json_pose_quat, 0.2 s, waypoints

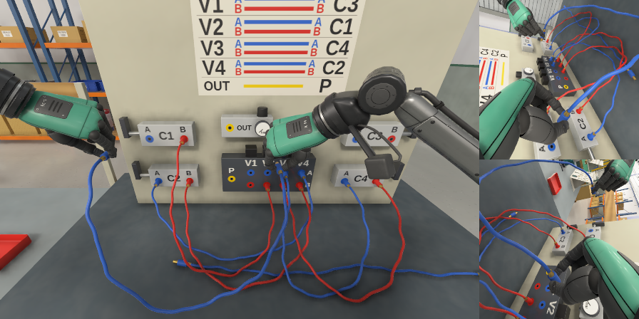R 511 -84 293, 55 -1 -83, 1 100 0, 2, tips 14 34 124, 16 58 126, 7 45 62, -10 44 56, -22 42 51. L 509 276 327, 56 2 -83, -3 100 0, 2, tips 14 -36 124, 17 -60 126, 7 -45 62, -10 -43 55, -22 -42 50. Base. Head 0 22. Camera 136 0 505, 89 0 -46, 0 -100 0
{"right": {"position": [0.511, -0.084, 0.293], "rotation": [0.288, 0.007, 0.958, -0.004], "gripper": 0.002, "thumb": [0.014, 0.034, 0.124], "index": [0.016, 0.058, 0.126], "middle": [0.007, 0.045, 0.062], "ring": [-0.010, 0.044, 0.056], "little": [-0.022, 0.042, 0.051]}, "left": {"position": [0.509, 0.276, 0.327], "rotation": [0.293, -0.013, 0.956, 0.004], "gripper": 0.002, "thumb": [0.014, -0.036, 0.124], "index": [0.017, -0.060, 0.126], "middle": [0.007, -0.045, 0.062], "ring": [-0.010, -0.043, 0.055], "little": [-0.022, -0.042, 0.050]}, "base": [0.000, 0.000, 0.000], "head": [0.002, 0.383]}

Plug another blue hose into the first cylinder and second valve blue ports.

{"right": {"position": [0.511, -0.083, 0.293], "gripper": 0.000, "thumb": [0.016, 0.053, 0.118], "index": [0.019, 0.038, 0.118], "little": [-0.022, 0.042, 0.050]}, "left": {"position": [0.510, 0.277, 0.327], "gripper": 0.000, "thumb": [0.017, -0.053, 0.118], "index": [0.019, -0.042, 0.119], "ring": [-0.010, -0.043, 0.056], "little": [-0.021, -0.041, 0.051]}}
